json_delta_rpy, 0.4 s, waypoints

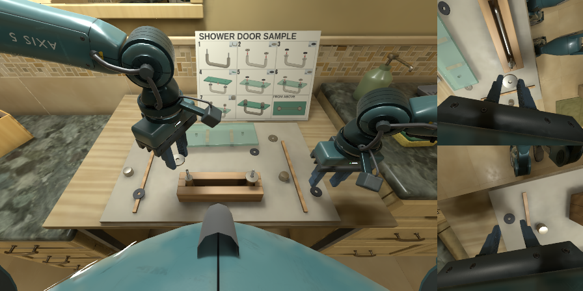R 336 -260 67, 0 0 -100, -1 100 0, 42. L 350 90 145, 0 1 -100, -86 50 0, 30. Base. Head 0 48. Camera 108 -1 451, 67 0 -74, 0 -100 0

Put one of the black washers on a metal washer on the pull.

{"right": {"position": {"x": 1.0, "y": -0.9, "z": -2.0}, "rotation": {"roll": -0.3, "pitch": -0.1, "yaw": 0.0}}, "left": {"position": {"x": -1.1, "y": -0.8, "z": -1.1}, "rotation": {"roll": -0.2, "pitch": 0.1, "yaw": -0.1}, "grip": 0.23}, "base": {"forward": -0.2, "left": 0.0, "turn_left": 0.0}}
